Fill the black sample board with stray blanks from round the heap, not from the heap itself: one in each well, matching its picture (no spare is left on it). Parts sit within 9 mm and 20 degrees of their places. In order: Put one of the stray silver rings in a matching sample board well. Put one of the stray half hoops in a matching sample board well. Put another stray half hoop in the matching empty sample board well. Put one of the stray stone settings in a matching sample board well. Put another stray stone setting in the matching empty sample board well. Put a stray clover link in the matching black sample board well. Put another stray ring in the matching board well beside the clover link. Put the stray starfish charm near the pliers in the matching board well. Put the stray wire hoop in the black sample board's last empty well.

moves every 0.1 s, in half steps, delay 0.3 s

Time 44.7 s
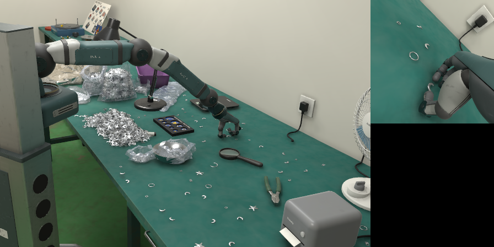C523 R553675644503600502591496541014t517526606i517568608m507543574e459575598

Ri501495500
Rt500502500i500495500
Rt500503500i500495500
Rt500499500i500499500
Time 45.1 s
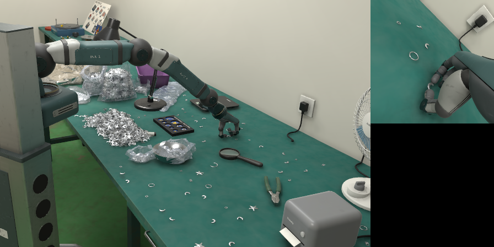C523 R553675644503600501591496541007t517530606i518561608m507543574e459575598

Rt501502499i501498498m500501498
Ri501497498m500500497
Rt500504499i500496498m500500497
Rt500503499m500500497
Rm500500497
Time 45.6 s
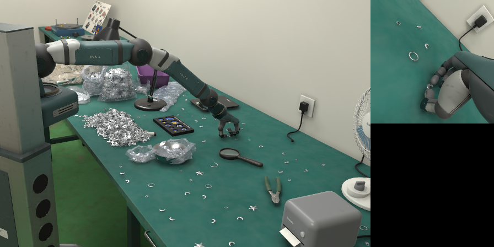C523 R553675644503600502591496541005t517531606i518559608m507543573e459575598

hold
Ri501495498m500500497
hold
R500504500
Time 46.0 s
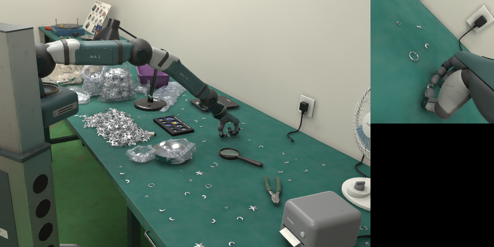C523 R553675644503600502591496541005t518532606i518560608m507543569e459575598

R500502500m500501498
hold
R498500499
R498498499
R501496498
R501490498
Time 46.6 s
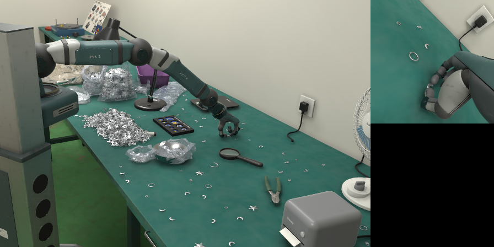C523 R553675644503600502591496541005t518532606i518560608m507544566e459575599

R499482502
R489470509
R475462520502498501500
R453462540503496503500
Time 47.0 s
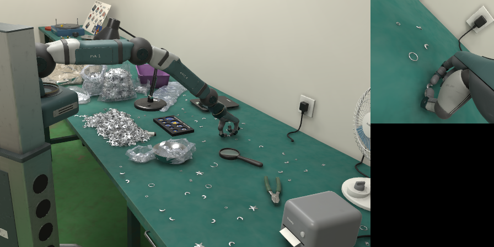C523 R553674644503600502591496541005t518532607i518560608m507545565e459574598

R432470559505496504500
R419476570507494504500
R414482572507494504500
R413488574507492504500
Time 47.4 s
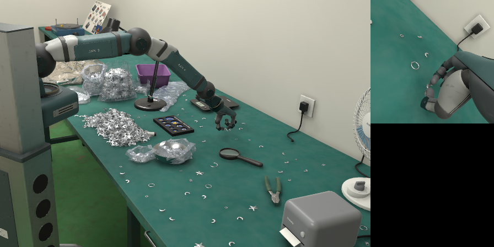C523 R548667649503600503591496542005t518532607i518560608m507545565e457564601

R413492574507492506500
R413496576507492506500
R413498574507492506500
R413502574507492506500
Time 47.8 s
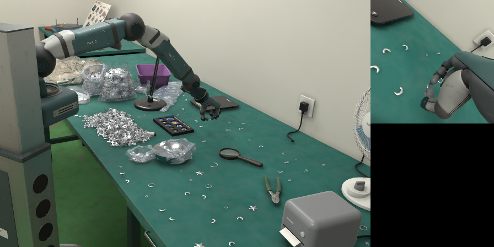C523 R530663664500600508589496546005t518532607i518560608m507545565e451553608

R413500576507494506500
R411500576507492506500
R411502569507492506500
R406506541507494506500
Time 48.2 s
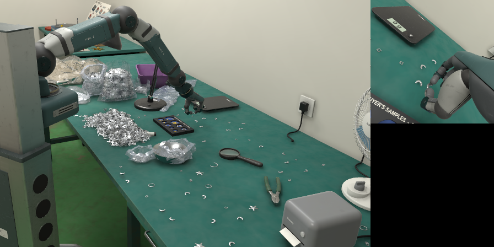C523 R512663679496599512586497551005t518532607i518560608m507545565e443549615

R405512505507498506500
R418516461507504506500
R437520431504510507500
R456518431504512507500
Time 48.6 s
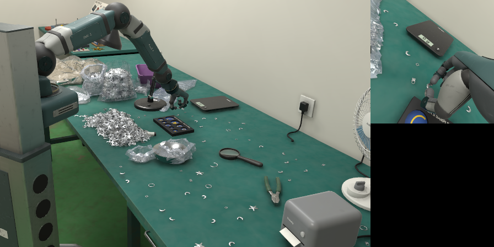C523 R493664692491598516584499555005t518532607i518560608m507545565e436547622

R468514447503510505500
R483508472501506502500
R495502490
hold
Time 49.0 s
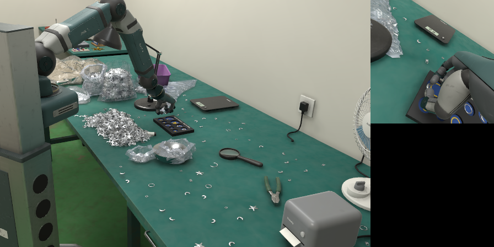C523 R479667681488597521587500550005t518532607i518560608m507545565e433540620

hold
R500508500498498499500
R498516499
R498518499499496498500t499502499
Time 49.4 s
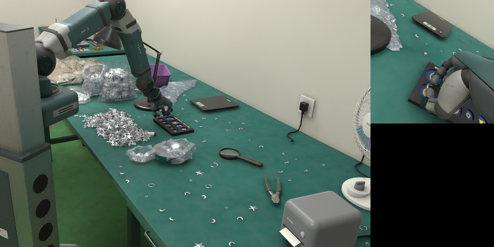C523 R477668677487597522588501548005t518532607i518560608m507545565e433539620

R500514500499496498500
R500508500
Rt500501498i501497498
Rt500500499i500499499
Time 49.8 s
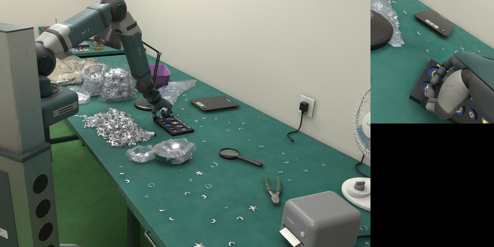C523 R477671677488597521587500549005t518532607i518559608m507545565e434541620

Rt500499500i500501500
Rt500496501i499503500
Ri499504500
Rt500499500i499504500m500499504
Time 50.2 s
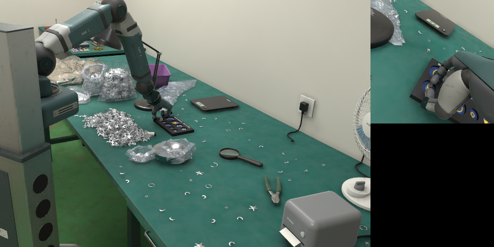C523 R477671677488597521587500550005t517532606i518560608m507545565e434542621

Ri500502500m500500506
Rm500499507
hold
Rm500500503
